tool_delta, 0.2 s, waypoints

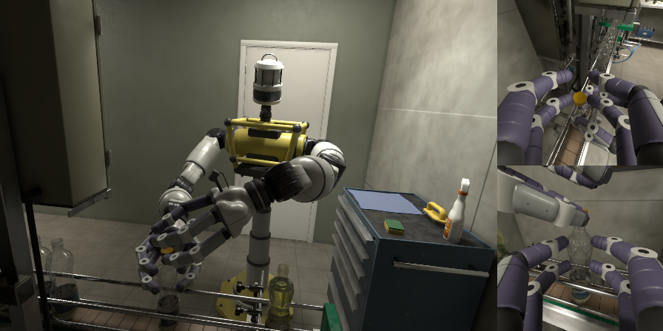R -187 471 607, 19 9 -98, -98 0 -19, 44, tips 29 -35 233, 29 34 233, -29 30 233, -29 -31 234. L -188 359 593, -87 44 -23, -26 0 97, 32, tips 29 29 234, 29 -29 234, -29 -29 234, -29 28 235. Camera 632, 1 25 97, 100 -6 0

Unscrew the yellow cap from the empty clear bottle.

R496501500500500500485t500519493i502472490m502473490r502527490 L499500502499500500492t500497499i500505499m500505499r500494498
